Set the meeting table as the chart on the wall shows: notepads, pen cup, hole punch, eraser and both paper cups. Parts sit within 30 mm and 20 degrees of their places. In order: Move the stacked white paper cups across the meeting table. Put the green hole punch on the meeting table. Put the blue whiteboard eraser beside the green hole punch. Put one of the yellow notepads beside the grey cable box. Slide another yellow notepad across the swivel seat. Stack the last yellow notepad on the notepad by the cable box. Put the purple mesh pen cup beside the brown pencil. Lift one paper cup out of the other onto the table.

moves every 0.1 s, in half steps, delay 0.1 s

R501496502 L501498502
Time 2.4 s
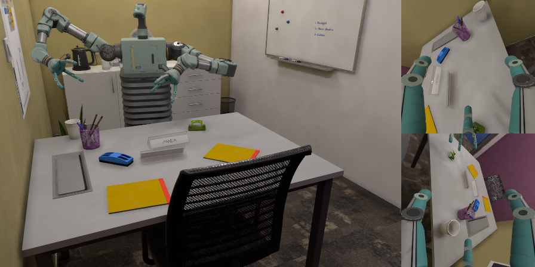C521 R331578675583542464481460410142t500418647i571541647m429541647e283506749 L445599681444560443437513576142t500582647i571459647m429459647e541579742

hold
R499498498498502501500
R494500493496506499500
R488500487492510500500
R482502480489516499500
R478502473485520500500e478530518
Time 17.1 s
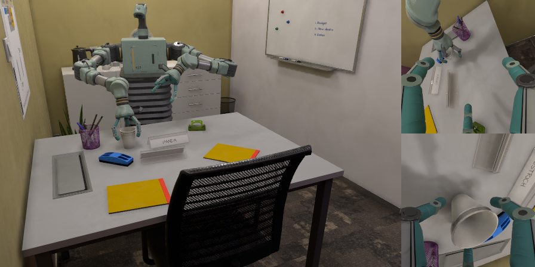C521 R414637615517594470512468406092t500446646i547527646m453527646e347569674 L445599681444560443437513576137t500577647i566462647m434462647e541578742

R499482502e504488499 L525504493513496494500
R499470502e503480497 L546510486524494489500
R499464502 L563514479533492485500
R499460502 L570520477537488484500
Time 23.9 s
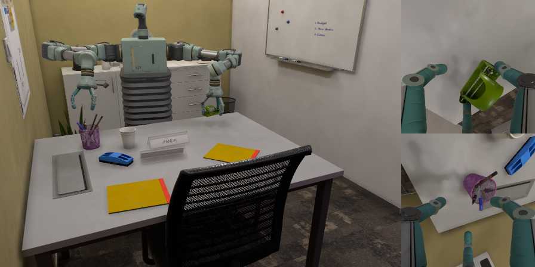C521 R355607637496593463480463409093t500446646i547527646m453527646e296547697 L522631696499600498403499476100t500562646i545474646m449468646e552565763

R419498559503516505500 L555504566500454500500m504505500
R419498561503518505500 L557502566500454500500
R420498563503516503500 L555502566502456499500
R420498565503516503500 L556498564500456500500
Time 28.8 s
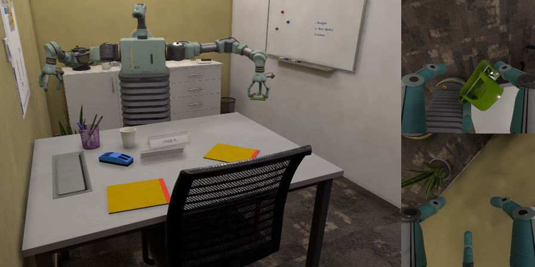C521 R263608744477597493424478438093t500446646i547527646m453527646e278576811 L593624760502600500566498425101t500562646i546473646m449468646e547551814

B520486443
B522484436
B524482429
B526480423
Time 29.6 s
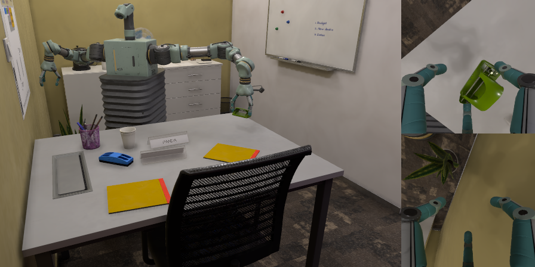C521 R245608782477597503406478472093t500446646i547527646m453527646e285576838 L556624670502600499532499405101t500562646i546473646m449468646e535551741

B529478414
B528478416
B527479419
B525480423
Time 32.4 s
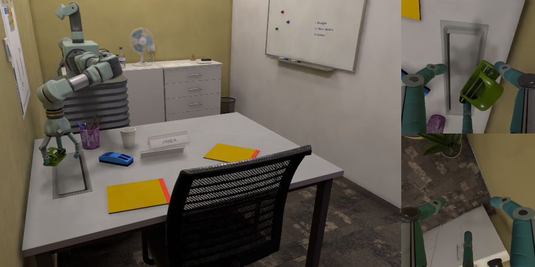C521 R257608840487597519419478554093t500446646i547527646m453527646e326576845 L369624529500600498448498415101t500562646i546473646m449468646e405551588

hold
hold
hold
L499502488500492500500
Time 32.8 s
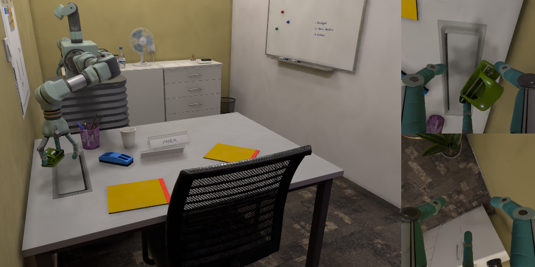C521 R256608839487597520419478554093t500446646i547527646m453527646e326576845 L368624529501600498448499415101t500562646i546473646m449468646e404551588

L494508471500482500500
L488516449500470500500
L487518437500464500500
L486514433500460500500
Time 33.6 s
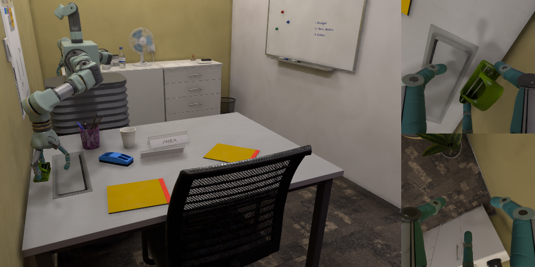C521 R256608839487597520419478554093t500446646i547527646m453527646e326576845 L364631510501600499485499401101t500562646i546473646m449468646e385558576

L496560486
L499556496
L501544502
L501534502498500501500
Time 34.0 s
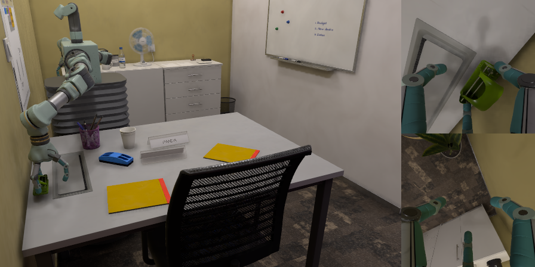C521 R256608839487597520419478554093t500446646i547527646m453527646e326576845 L364641508501600499489499401101t500562646i546473646m449468646e379561574

L501524502
L501514502
hold
hold
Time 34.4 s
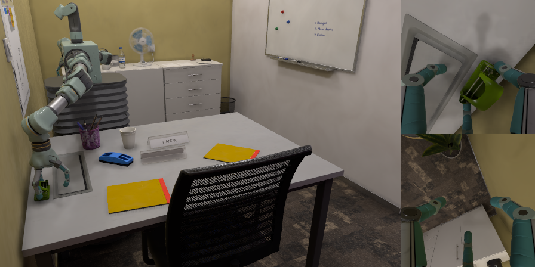C521 R256608839487597520419478554093t500446646i547527646m453527646e326576845 L364646508501600499489499401101t500562646i546473646m449468646e377563573

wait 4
L501494502
hold
hold
Lt500498500m502503500
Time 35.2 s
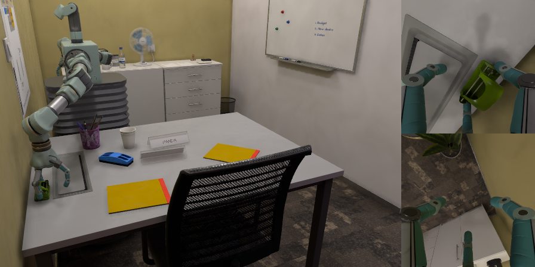C521 R256608839487597520419478554093t500446646i547527646m453527646e326576845 L364646508501600499489499401101t500562646i546473646m449468646e378563574

Lt500499500m500500501
Lt500501500i501499500m499499500
Lt500503500i503498500m498499500
Lt500504500i504498500m497499500
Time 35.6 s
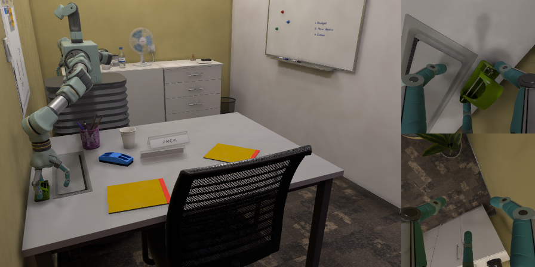C521 R256608839487597520419478554093t500446646i547527646m453527646e326576845 L364646508501600499489499401104t500564646i547473646m448467646e378563574

Lt500507500i511494500m493497500
Lt500510500i515492500m489496500
L501498502t500506500m492497500
Lm496499500
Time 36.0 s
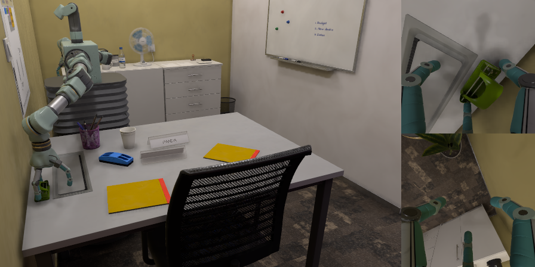C521 R256608839487597520419478554093t500446646i547527646m453527646e326576845 L364646508501600498489499401126t500573646i559466647m439463647e378563574

hold
hold
Lm500501500
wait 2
L501486502
L501470502
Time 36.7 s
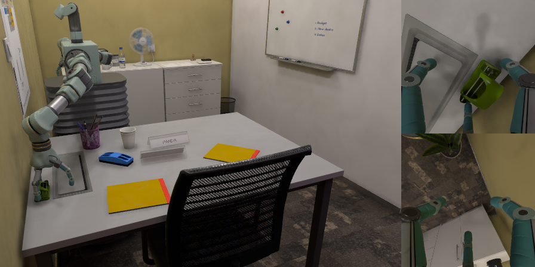C521 R256608839487597520419478554093t500446646i547527646m453527646e326576845 L364646508501600499489499401130t500574646i563464647m437464647e378563574

L501446502
L501428502
L501416502
L501412502
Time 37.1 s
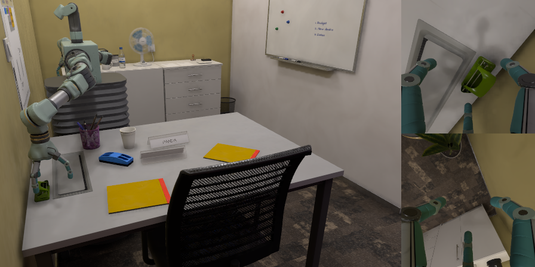C521 R256608839487597520419478554093t500446646i547527646m453527646e326576845 L364637508501600498489498401130t500574646i563464647m437464647e381561575

L499420502
L501436502
L501458502
L501478502
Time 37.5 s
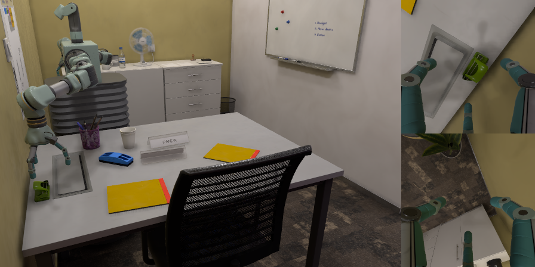C521 R256608839487597520419478554093t500446646i547527646m453527646e326576845 L363624508501600498489498401130t500574646i563464647m437464647e384558576

hold
L501496502
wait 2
L515502502495492497500t500491501i493504500m507504500
L530506504492482494500t500487501i490506500m510506500
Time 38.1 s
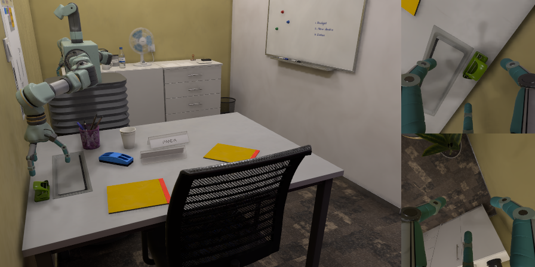C521 R256608839487597520419478554093t500446646i547527646m453527646e326576845 L363622508501600498489499401130t500574646i563464647m437464647e384557576

L548510508487472491500t500489500i490506500m510506500
L555512510483468490500t500494500i490506500m510506500e552494523
L560512515480464489500t500496500i489506500m510506500e560496530
L559510519480462489500t500496500i496502500m504502500e556496533
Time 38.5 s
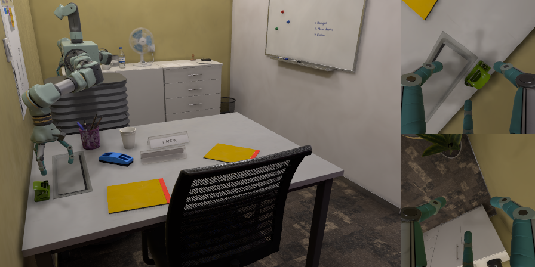C521 R256608839487597520419478554093t500446646i547527646m453527646e326576845 L370624509507599492503492400103t500560647i551471647m449470647e390556579

L557508526481462491500t500494500i496502500m504502500
L556508533481462491500t500492500m503502500
L554506539481462491500t500498500i492505499m508505499
L554504546481462491500i498501500m502501500
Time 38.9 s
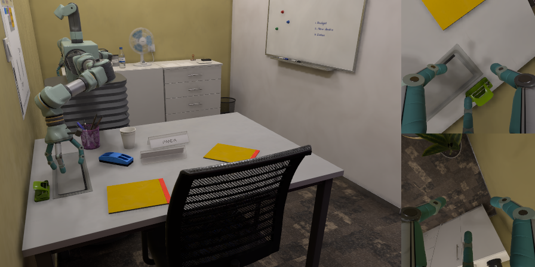C521 R256608839487597520419478554093t500446646i547527646m453527646e326576845 L382626513517597482527478406087t500552647i544474647m456475647e403554587

L551502553481462491500t500498500i496502500m504502500
L549500557481462491500i502499501m498499501
L546498564481462493500i502499500m498499500e550492547
L546496571481462493500
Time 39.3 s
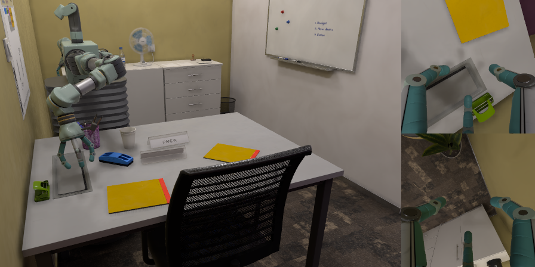C521 R256608839487597520419478554093t500446646i547527646m453527646e326576845 L392627522528593476546465419082t500551647i542476647m458476647e412552595

L544494579480462493500
L542492586480462493500
L539490593480462493500
L537488600481462493500
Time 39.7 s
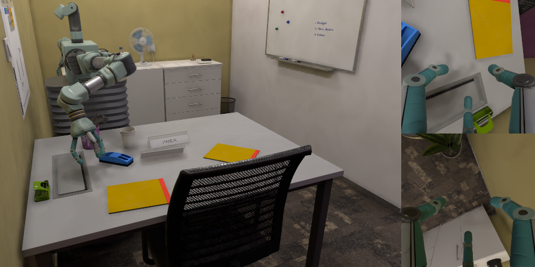C521 R256608839487597520419478554093t500446646i547527646m453527646e326576845 L400626537538588472562453437084t500551647i543475646m457475647e421549605

L535486607481462493500e533462553
L534484613481462493500e521444546
L531484614480464495500e514432544
L526484611482468494500e503426534
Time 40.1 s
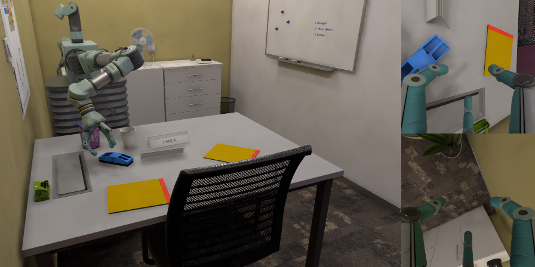C521 R256608840487597520419478554093t500446646i547527646m453527646e326576845 L407624556549582471571443459084t500551647i543475646m457475647e425540614

L519484592487474497500e496438524
L514488569491480496500e498458517
L508492537e498480509
hold
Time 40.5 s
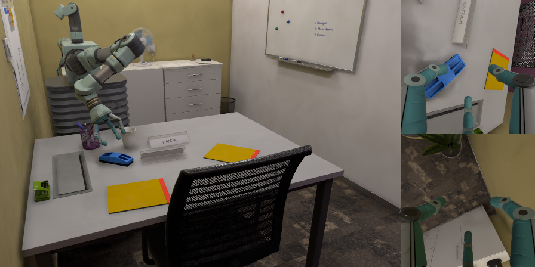C521 R256608840487597519419478554093t500446646i547527646m453527646e326576845 L410621571554579472575439474084t500551647i543475646m457475647e425532617

L501498502500498500500
hold
hold
hold
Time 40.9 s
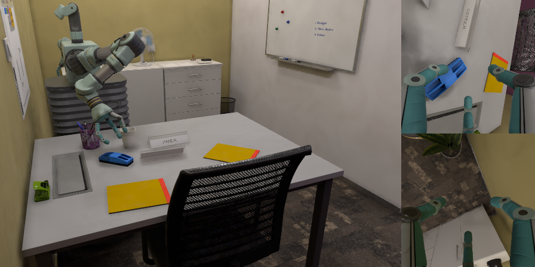C521 R256608840487597519419478554093t500446646i547527646m453527646e326576845 L411621573555579473575439477084t500551647i543475646m457475647e425532618

hold
L498500499
L497502497
hold
L499500498
hold
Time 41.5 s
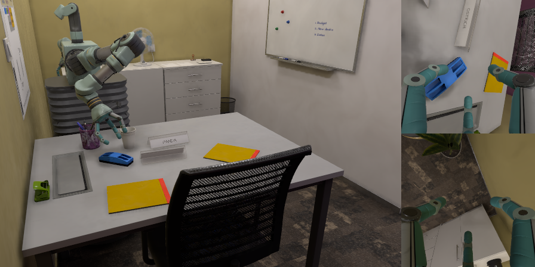C521 R256608840487597519419478554093t500446646i547527646m453527646e326576845 L411622572555579473575439477084t500551647i543475646m457475647e425532617

hold
L500522500e494504485
L502546499501502502500e486510473
L499568498
L499574498
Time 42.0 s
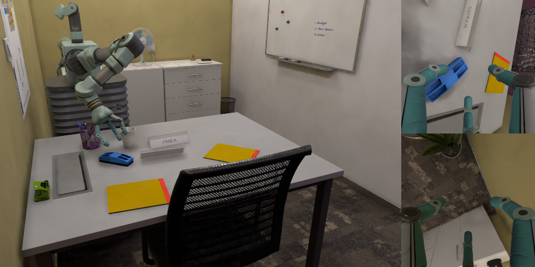C521 R256608840487597519419478554093t500446646i547527646m453527646e326576845 L411625572555579472576439477084t500551647i543475646m457475647e424533615

L498568499
L500558500
L500546500e483522469
L500536500e479510468
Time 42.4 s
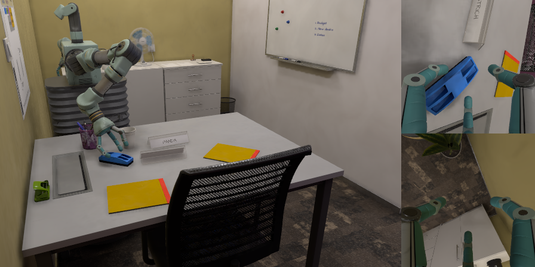C521 R256608840487597519419478554093t500446646i547527646m453527646e326576845 L411639572555579472576439476084t500551647i543475646m457475647e421541607

L500522500e484502477
L498508501
hold
hold
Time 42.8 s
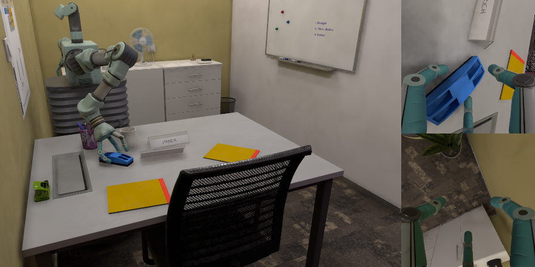C521 R256608840487597519419478554093t500446646i547527646m453527646e326576845 L411643572555579472576439476084t500551647i543475646m457475647e419541604

hold
Lt500496500i496502500m504502500
Lt500488500i490506500m510506500
Lt500488500i490506500m510506500
Lt500488500i490506500m510506500
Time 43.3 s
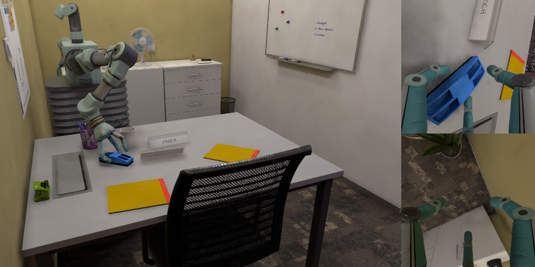C521 R256608840487597519419478554093t500446646i547527646m453527646e326576845 L411643572555579472576439476075t500546647i539477646m461477647e419541604

Lt500498500i499501500m501501500
Lt500493498i491505498m509505498
Lt500485496i482510494m518510494
Lt500478492i473515488m527515488
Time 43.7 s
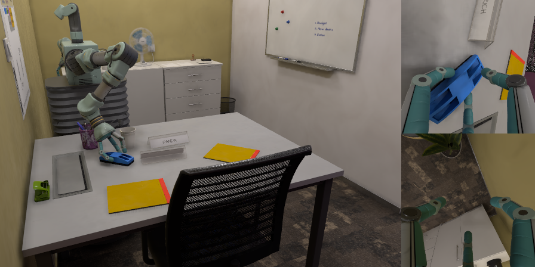C521 R256608840487597519419478554093t500446646i547527646m453527646e326576845 L411643572555579472576439476053t500533646i531483646m469483646e419541604

Lt500483493i473513488m527513488
Lt500492497i474509490m525509490
L500496500t500515507i498497502m501497502
L500482500t500518508i498496502m502495502
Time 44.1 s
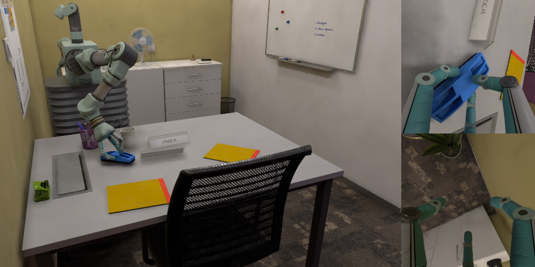C521 R256608840487597519419478554093t500446646i547527646m453527646e326576845 L411643572555579472576439476036t500516640i530491645m471492645e419541604

L500462500t500516506i497495502m503494502
L500440500t500504501i495495500m505495501
L498424499t500498499i493496499m507495500
L492420479500506500500i492497499m508497499
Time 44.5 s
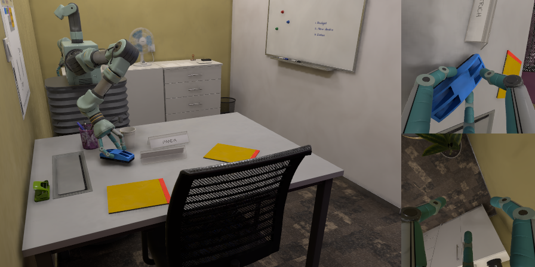C521 R256608840487597519419478554093t500446646i547527646m453527646e326576845 L411638572554579472576439476052t500534648i531485648m469485648e420538607

L486426454500514500500i492499498m508499498
L477450421500524500500i491500498m509501498
L469474399500530500500i490501498
L463492386500534500500i489502497m510503497
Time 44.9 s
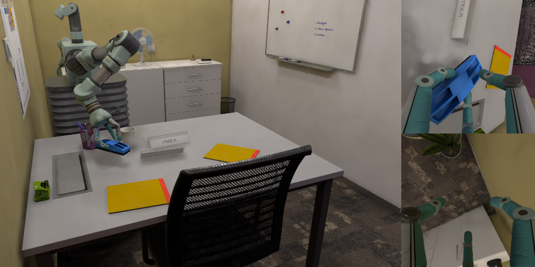C521 R256608840487597519419478554093t500446646i547527646m453527646e326576845 L408624563551579467573440469052t500531647i530481648m470481648e419530610

L462498382500534500500i489503497m511503497
L462498382500534500500i488504497m512504497
L460496382499534498500i487504496m512504496
L460496382498536499500i487504496m513504496
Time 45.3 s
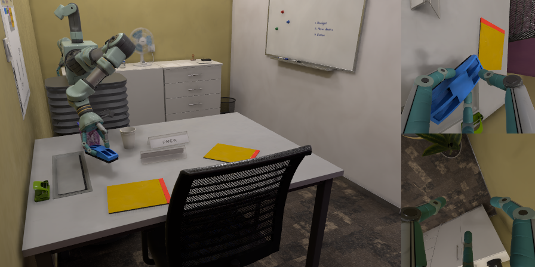C521 R256608839487597519419478554093t500446646i547527646m453527646e326576845 L401624541544580458565440454051t500531647i530482648m470482648e415534602

L460496382498536501500i486505496m514504496
L460496382498536501500i485504496m514503496
L461496384500536500500m515503496
L459496385500536500500i484504495
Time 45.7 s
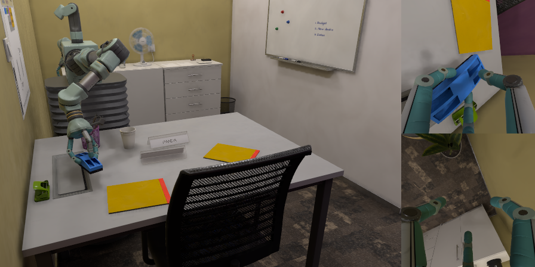C521 R256608840487597519419478554093t500446646i547527646m453527646e326576845 L395624522535579450555440442050t500531647i530484647m470484647e411538596

L461496384500536500500i483504495m516504495
L459496385498536501500m517504495
L459496385498536501500i482504495
L459496387498536501500i482504494m518503495
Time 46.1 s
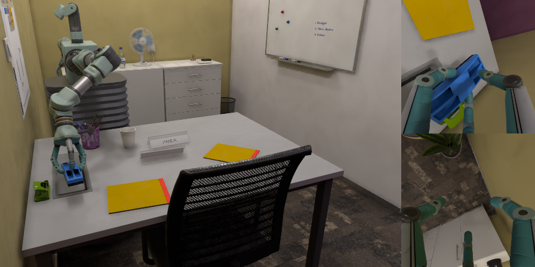C521 R256608839487597519419478554093t500446646i547527646m453527646e326576845 L386624498521580443539440430050t500531647i530484647m470484647e401546586

L461494392498534501500i481504494
L468494411498528501500m519503494
L477494436498522501500i480504494m520504494
L488496464
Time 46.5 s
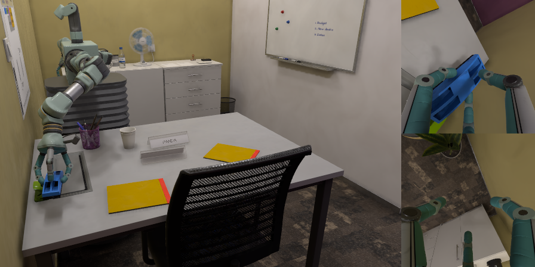C521 R256608839487597520419478554093t500446646i547527646m453527646e326576845 L379624480509580440525440424049t500531647i530484647m470484647e390555579

Li479504493m521504493
Li478504493
Lm522504493
Li477504493m523504493
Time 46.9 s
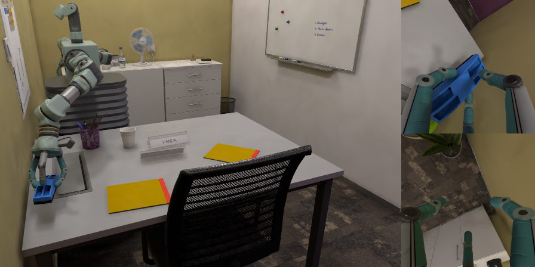C521 R256608839487597520419478554093t500446646i547527646m453527646e326576845 L378624476507579439522440423049t500531647i530484647m470485647e388556578

hold
Li476504492
L501496504m524504492
L501494504i475505492m525504492
hold
Li474505491m526504492
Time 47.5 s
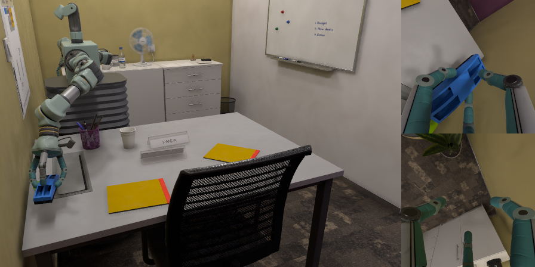C521 R256608839487597520419478554093t500446646i547527646m453527646e326576845 L378624477507579439522439423049t500531647i530484647m471485647e388556578

Li473505491
Lm527504491
Li472505490
L493500496m528504490
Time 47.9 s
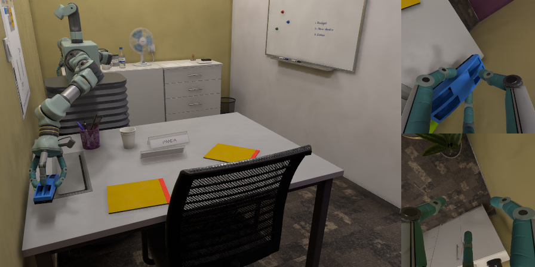C521 R256608839487597520419478554093t500446646i547527646m453527646e326576845 L378624477507579439522439423049t500531647i529485647m470485647e389556578

L476504481
L469520475i471505490m529504490
L476542481i471505489m529504489
L490560492i470505489
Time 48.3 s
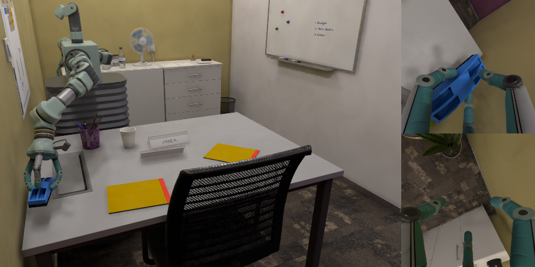C521 R256608839487597520419478554093t500446646i547527646m453527646e326576845 L374626473507579440522440423049t500531647i529485647m470484647e384559576

L500564500m530504489
L501556502i469505488
L502542501m531504488
L501532502i468505488
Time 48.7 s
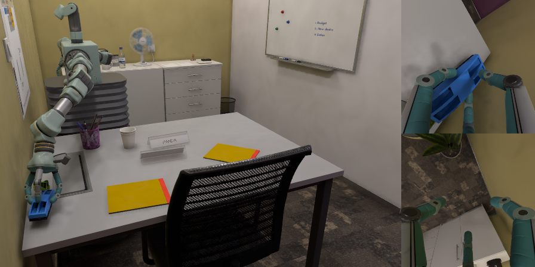C521 R256608839487597520419478554093t500446646i547527646m453527646e326576845 L374639473507579439522440423049t500531647i529485647m471484647e377566574

L501526502m532504488
L501518502i468505487m532505487
Li467505487m533505487
hold
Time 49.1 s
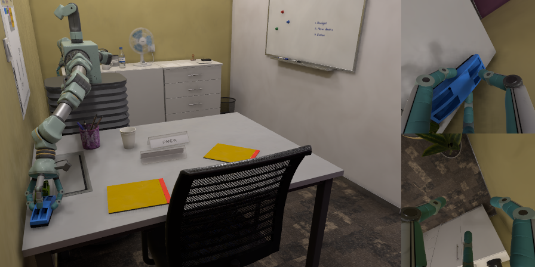C521 R256608839487597520419478554093t500446646i547527646m453527646e326576845 L374643473507579439522439424049t500531647i529485647m471484647e375569573

Li466505486m534505486
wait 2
Li465505485m535505485
Lt500504500i469503487m531502487
Lt500513500i476498490m524498490
Lt500514500i479496491m520495491
Li481496492m519495492
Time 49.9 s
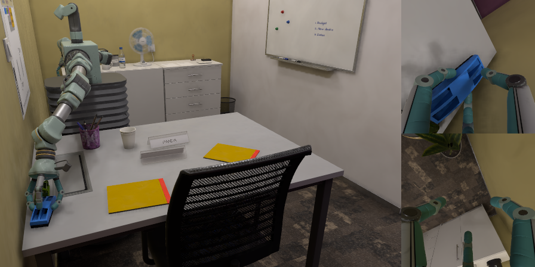C521 R256608839487597520419478554093t500446646i547527646m453527646e326576845 L374643473507579439522439424056t500539647i530482646m471481646e375569573

Li483497493m517497493
Li485498494m516498494
Li486498495m515498495
Li487498497m512501497
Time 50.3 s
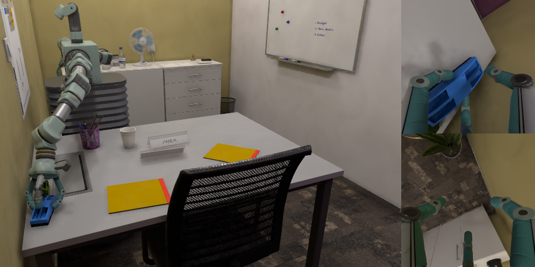C521 R256608839487597520419478554093t500446646i547527646m453527646e326576845 L374643473507579439522439424065t500546647i530477644m470475644e375569573

Li489498498m510501498
Li490497499m509502499
Li492497499m507502499
Li493497500m506502500
Li495497500m504502500
Li496497500m503502501
Li498497500m502502501
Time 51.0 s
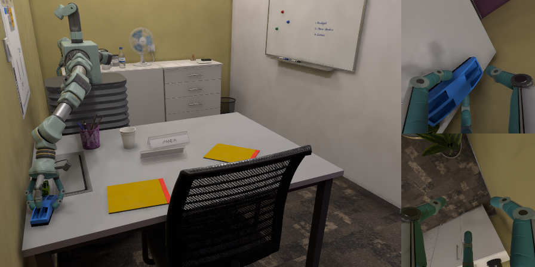C521 R256608839487597519419478554093t500446646i547527646m453527646e326576845 L374642473507579439522439423067t500546647i530475645m469475645e375569573

Li500497501m502500501
L501500502i502497501m501500500
Li503498501m499500500
Li504499500m498500500
